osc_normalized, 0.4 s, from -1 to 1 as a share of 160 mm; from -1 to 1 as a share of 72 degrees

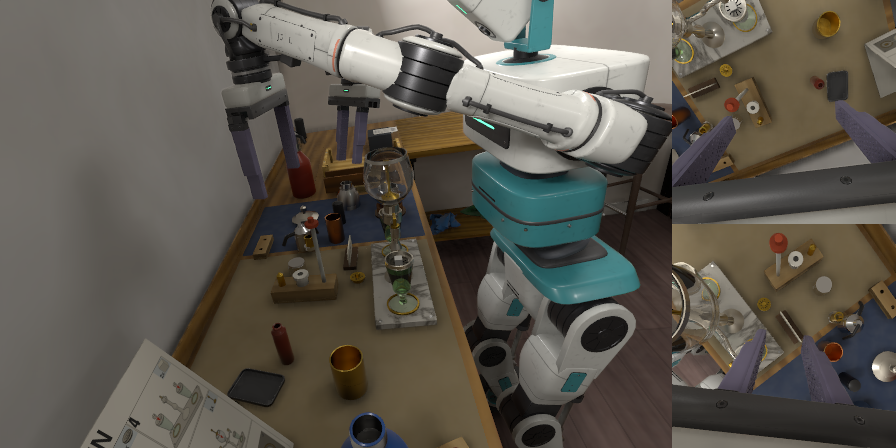R 411 -159 1118, 24 18 -95, 59 -81 -1, 46. L 563 76 1189, 0 1 -100, 41 91 1, 128. Base. Camera 477 752 1430, 0 -88 -47, -98 9 -16

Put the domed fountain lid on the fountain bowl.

[0.243, -0.454, -0.315, -0.029, 0.050, -0.197, 0.29, 0.000, 0.000, 0.000, 0.000, 0.000, 0.000, -1.00, 0.000, 0.000, 0.000]
